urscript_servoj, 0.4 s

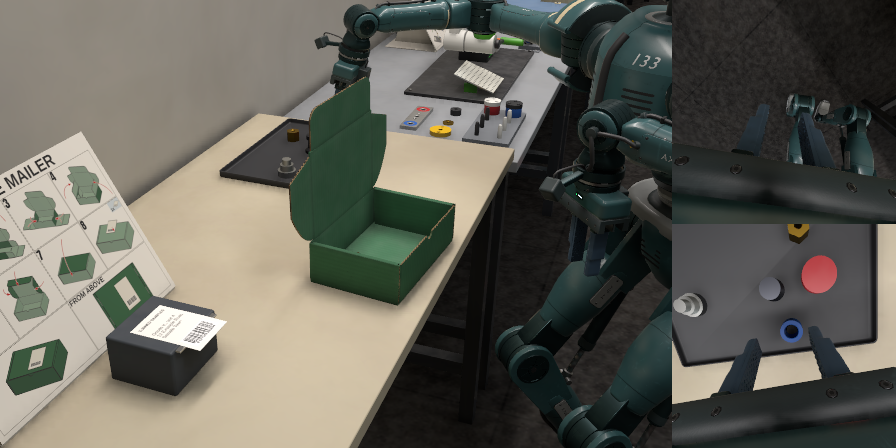R joints 83 80 -82 87 81 -81 44, 464 -536 111, 19 -11 -97, -58 -81 -2, 55. L joints 86 73 -77 132 94 -97 58, 333 275 143, 1 0 -100, -1 -100 0, 34. Torso joints 339. Base. Camera 973 1184 752, -25 -85 -46, -96 28 -1
servoj([1.4500, 1.3961, -1.4276, 1.5243, 1.4133, -1.4142, 0.7595]) # right
rq_move(129) # right
servoj([1.5032, 1.2720, -1.3495, 2.2994, 1.6458, -1.6970, 1.0202]) # left
rq_move(176) # left
set_torso([0.339])
set_base([0.000, 0.000, 0.0000])

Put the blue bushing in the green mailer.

servoj([1.4262, 1.3964, -1.4369, 1.5263, 1.4057, -1.3825, 0.7733]) # right
rq_move(122) # right
servoj([1.5043, 1.2718, -1.3500, 2.2990, 1.6471, -1.6978, 1.0204]) # left
set_base([0.000, 0.000, -0.0001])
